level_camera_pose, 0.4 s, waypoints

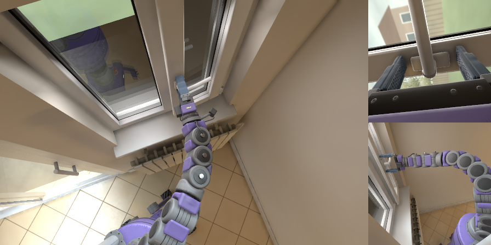R -17 827 366, -28 -1 96, 0 100 1, 94. Base. Camera 2345, 0 97 26, 100 0 0
R496707342472499596500600501094 B500500500

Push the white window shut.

R492707348481499598499600501094
